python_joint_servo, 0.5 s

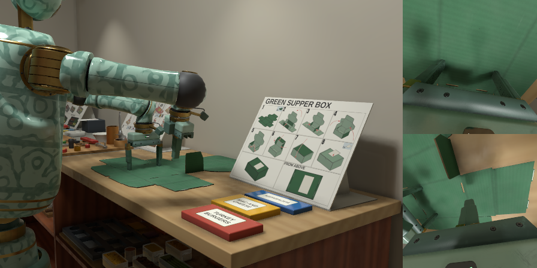R joints 90 36 -87 98 113 -92 92, 512 -113 80, 2 21 -98, -4 -98 -21, 0. L joints 86 22 -92 89 107 -99 7, 506 78 15, 0 0 -100, -100 3 0, 110. Torso joints 267. Base. Camera -249 -1223 327, 61 78 -13, 79 -62 0
right.servo_j([1.575, 0.621, -1.524, 1.715, 1.979, -1.599, 1.601])
right.gripper.move(0.000)
left.servo_j([1.494, 0.384, -1.603, 1.557, 1.861, -1.733, 0.122])
left.gripper.move(0.110)
torso.move(0.267)
base.move(0.000, 0.000, 0.000)

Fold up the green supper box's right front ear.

right.servo_j([1.599, 0.767, -1.697, 2.122, 1.875, -1.694, 1.932])
left.servo_j([1.477, 0.381, -1.606, 1.552, 1.833, -1.717, 0.113])
